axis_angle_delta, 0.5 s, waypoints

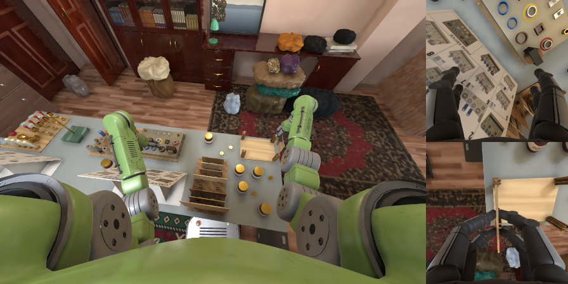R 576 -406 166, -5 1 -100, 11 99 1, 0, tips 18 -6 146, 18 8 146, -18 8 146, -18 -6 146. L 429 351 220, 0 0 -100, 67 -74 0, 126, tips 18 74 147, 18 -74 147, -18 -74 147, -18 74 147. Base. Camera 103 1 878, 52 1 -85, 2 -100 0

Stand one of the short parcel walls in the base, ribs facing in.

right position: -0.1 0.1 -0.8; rotation: -0.07 -1.00 0.01 2.5; thumb: 0.0 2.1 -1.2; index: 0.0 -3.1 -1.9; middle: 0.0 -3.1 -1.9; ring: 0.0 3.1 -2.0
left position: 0.0 0.0 0.0; rotation: -0.99 -0.15 0.00 0.1
base: 0.0 0.0 0.0
